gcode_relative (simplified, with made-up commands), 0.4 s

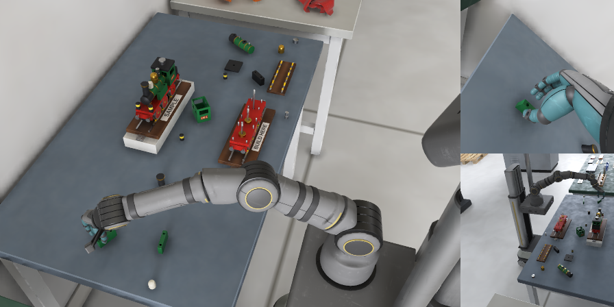R 673 140 48, 0 0 -100, 91 -41 0, 29, tips 12 18 104, 20 60 106, 5 60 105. Base. Camera 142 649 1061, 22 -64 -74, -95 -31 -1

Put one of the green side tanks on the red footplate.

G91 G1 X0.3 Y-0.1 Z-17.6 A0.0 B0.0 C0.0 S19.8
M100 (thumb) 1.0 7.4 -1.0
M100 (index) 0.1 -4.7 -1.2
M100 (middle) 0.0 -3.3 -1.0
